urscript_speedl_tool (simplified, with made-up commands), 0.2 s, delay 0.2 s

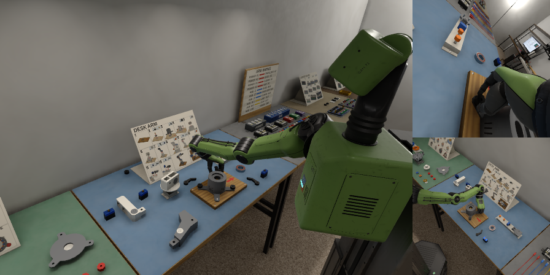R 97 785 1080, 7 98 -19, 92 1 39, 9, tips 8 30 125, 19 64 126, 6 45 69, -10 42 62. Base. Camera 826, 3 46 89, 100 -6 0

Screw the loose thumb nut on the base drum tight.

speedl(in_tool([0.000, 0.000, 0.000, 0.00, 0.00, 0.00]), a=5)
rq_move(218)
set_thumb([-0.009, -0.056, 0.009])
set_index([-0.004, 0.051, 0.010])
set_middle([0.000, 0.000, 0.000])
set_ring([0.000, 0.000, 0.000])
set_base([0.000, 0.000, 0.00])
